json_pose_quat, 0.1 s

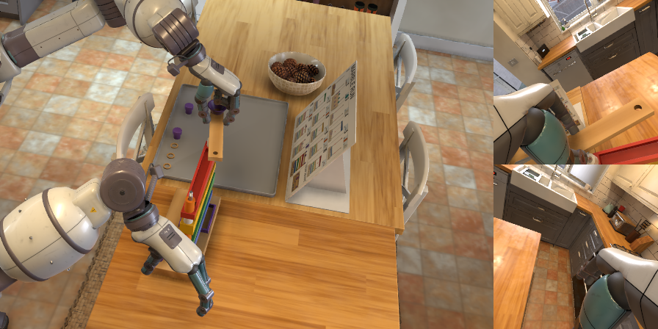R 777 -553 288, 0 0 -100, 87 -50 0, 119, tips 21 -14 152, 30 130 154, 6 130 155. L 822 -60 338, 0 1 -100, -100 -7 0, 15, tips 21 -33 153, 23 -82 156, 9 -56 78. Base. Camera 816 -1384 1345, 6 75 -65, 99 3 12
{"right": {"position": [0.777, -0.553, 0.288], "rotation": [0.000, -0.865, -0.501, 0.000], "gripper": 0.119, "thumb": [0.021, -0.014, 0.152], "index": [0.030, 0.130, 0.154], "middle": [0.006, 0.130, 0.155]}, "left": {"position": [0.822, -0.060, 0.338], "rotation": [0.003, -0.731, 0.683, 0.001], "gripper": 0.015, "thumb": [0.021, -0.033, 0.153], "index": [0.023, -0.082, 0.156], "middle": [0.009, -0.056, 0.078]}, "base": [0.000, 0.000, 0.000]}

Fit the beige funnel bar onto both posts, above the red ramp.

{"right": {"rotation": [0.001, -0.865, -0.502, -0.002]}, "left": {"position": [0.815, -0.113, 0.336], "rotation": [0.001, -0.692, 0.722, -0.003], "gripper": 0.001, "thumb": [0.022, -0.045, 0.150], "index": [0.025, -0.067, 0.152]}}
